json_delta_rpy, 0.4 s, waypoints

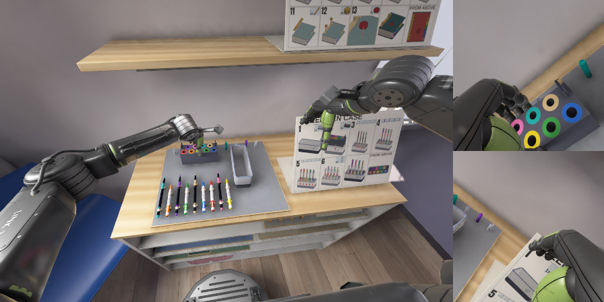R 443 -320 274, 1 0 -100, 100 1 1, 96, tips 15 -12 123, 21 106 124, 4 106 125, -13 107 122, -28 104 102. L 611 38 88, 0 0 -100, -100 8 0, 49, tips 17 -17 124, 20 -81 125, 4 -81 125, -13 -80 121, -28 -78 109. Base. Camera 103 -12 585, 69 -9 -72, -13 -99 0

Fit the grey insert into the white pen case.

{"right": {"position": {"x": -0.2, "y": -0.2, "z": 0.1}, "thumb": {"thumb_x": -0.1, "thumb_y": 0.1, "thumb_z": 0.0}, "index": {"index_x": 0.0, "index_y": -0.1, "index_z": 0.0}, "ring": {"ring_x": 0.0, "ring_y": -0.1, "ring_z": 0.0}, "little": {"little_x": 0.0, "little_y": -0.1, "little_z": 0.0}}, "left": {"position": {"x": -11.5, "y": -10.5, "z": 50.4}, "rotation": {"roll": 0.1, "pitch": -0.2, "yaw": -11.2}, "grip": 0.36, "thumb": {"thumb_x": -2.4, "thumb_y": -17.0, "thumb_z": -3.4}, "index": {"index_x": 0.5, "index_y": 12.0, "index_z": -1.0}, "middle": {"middle_x": 0.2, "middle_y": 7.5, "middle_z": -1.0}, "ring": {"ring_x": -0.1, "ring_y": 2.4, "ring_z": 0.1}, "little": {"little_x": 0.1, "little_y": 1.6, "little_z": 0.0}}}
